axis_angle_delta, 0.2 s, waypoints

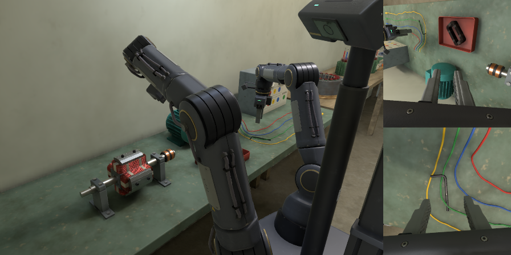R 454 -479 103, 1 1 -100, 38 -93 -1, 50. L 437 43 320, 6 -68 -73, 7 73 -68, 20. Base. Camera -178 607 599, 65 -64 -41, -70 -71 1

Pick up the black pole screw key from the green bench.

right position: 0.0 -0.7 -0.2; rotation: -0.61 -0.09 -0.79 1.4
left position: 0.0 0.1 0.0
base: 0.0 0.0 0.0
